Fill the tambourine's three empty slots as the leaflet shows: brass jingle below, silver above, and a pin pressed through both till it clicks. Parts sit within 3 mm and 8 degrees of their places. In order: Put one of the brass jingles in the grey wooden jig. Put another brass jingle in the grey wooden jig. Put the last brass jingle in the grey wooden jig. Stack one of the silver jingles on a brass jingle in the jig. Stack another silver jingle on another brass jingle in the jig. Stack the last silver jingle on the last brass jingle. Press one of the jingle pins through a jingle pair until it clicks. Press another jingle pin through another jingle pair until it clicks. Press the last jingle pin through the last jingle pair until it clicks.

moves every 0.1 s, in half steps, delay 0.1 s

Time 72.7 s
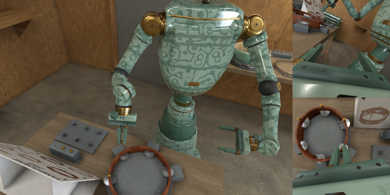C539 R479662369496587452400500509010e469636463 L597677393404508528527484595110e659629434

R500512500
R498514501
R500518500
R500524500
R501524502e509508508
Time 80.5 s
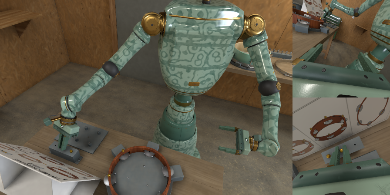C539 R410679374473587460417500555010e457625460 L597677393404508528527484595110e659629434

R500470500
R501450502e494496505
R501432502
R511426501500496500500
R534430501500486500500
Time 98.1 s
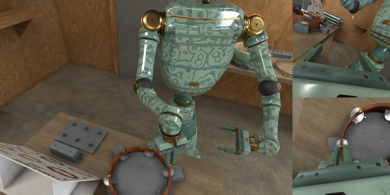C539 R529668351507598481405500468000e501629427 L597677393404508528527484595110e659629434

hold
R500504503
R498514501
R500522500
R500524500
R498534501
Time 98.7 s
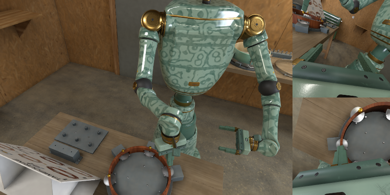C539 R529670351507598480405500468000e500629428 L597677394404508528527484595110e659629434

R498540501
R500530500
R500518500
R500510500
R500504500
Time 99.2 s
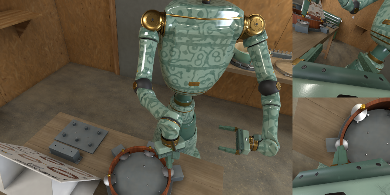C539 R529674351507598480405500468000e500629428 L597677394404508528527484595110e659629434

R500500500
hold
hold
R500482500496500498540
R500458503489500496540
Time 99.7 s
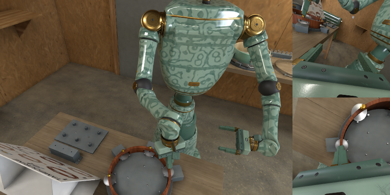C539 R529674351507598480405500468000e500630428 L597677393404508528527484595110e659629434

R497428510479502493540
R493408521475502491521e475520533
R487404538471500489500e469526545
R481414550471500489500e463528554
R483438549478500492500
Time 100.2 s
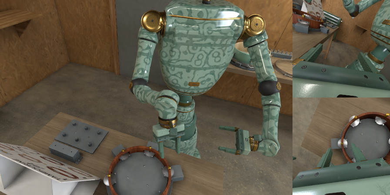C539 R527653356514591460405500468058e492636439 L597677393404507528527484595110e659629434

R488462537486500495500
R494482518
hold
R500500500500500500500
hold
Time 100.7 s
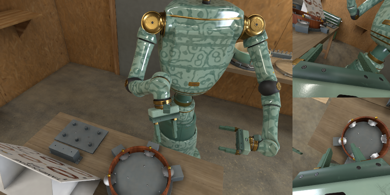C539 R525645362516586452405500468058e489637443 L597677393404508528527484595110e659629434

hold
hold
hold
hold
hold
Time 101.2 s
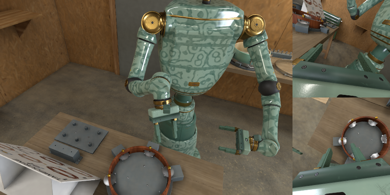C539 R525645363516586452405500468058e489637443 L597677393404508528527484595110e659629434

hold
hold
hold
hold
hold
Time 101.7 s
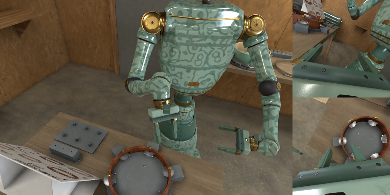C539 R525645363516586452405500468058e489637443 L597677393404508528527484595110e659629434

done
